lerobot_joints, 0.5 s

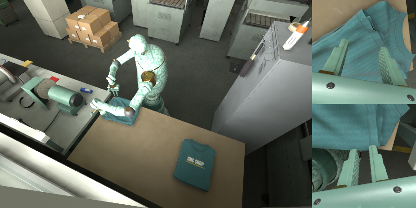R joints 68 4 -76 94 102 -118 47, 400 67 80, -2 12 -99, 97 -25 -5, 17. L joints 78 53 -75 88 124 -107 -93, 503 300 111, -11 -18 -98, 34 -93 13, 48. Torso joints 314. Base. Camera 219 1113 1283, -14 -57 -81, -98 21 2
{"right_j1.pos": 67.6, "right_j2.pos": 4.2, "right_j3.pos": -75.8, "right_j4.pos": 94.2, "right_j5.pos": 101.6, "right_j6.pos": -117.7, "right_j7.pos": 47.3, "right_grip.pos": 16, "left_j1.pos": 78.0, "left_j2.pos": 53.0, "left_j3.pos": -74.9, "left_j4.pos": 88.4, "left_j5.pos": 123.9, "left_j6.pos": -106.6, "left_j7.pos": -93.3, "left_grip.pos": 43, "t1.pos": 313.7, "forward.pos": 0.0, "left.pos": 0.0, "turn_left.pos": 0.0}

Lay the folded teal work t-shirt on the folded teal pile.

{"right_j1.pos": 67.6, "right_j2.pos": 4.6, "right_j3.pos": -75.9, "right_j4.pos": 98.1, "right_j5.pos": 100.1, "right_j6.pos": -120.0, "right_j7.pos": 31.8, "right_grip.pos": 22, "left_j1.pos": 76.0, "left_j2.pos": 52.4, "left_j3.pos": -72.3, "left_j4.pos": 87.2, "left_j5.pos": 123.8, "left_j6.pos": -108.3, "left_j7.pos": -108.2, "left_grip.pos": 43, "t1.pos": 313.6, "forward.pos": 0.0, "left.pos": -0.1, "turn_left.pos": 0.0}
